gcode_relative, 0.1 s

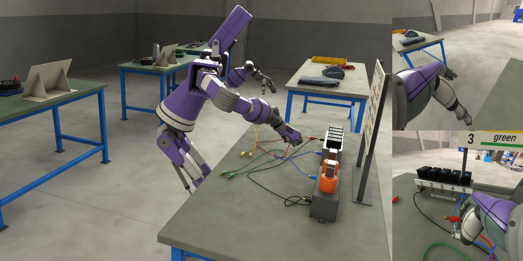R 526 -244 74, 14 46 -88, 95 -33 -2, 3, tips 17 34 106, 18 59 109, 6 45 63, -10 43 55. L 438 412 179, 35 -35 -87, -71 -70 0, 96, tips 15 12 123, 21 -106 124, 4 -106 125, -13 -107 122. Base. Camera 251 -1912 739, -12 93 -35, 99 14 3

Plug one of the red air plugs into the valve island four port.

T1 G91 G1 X3.4 Y2.2 Z1.2 A0.1 B0.3 C-4.1 S0.0
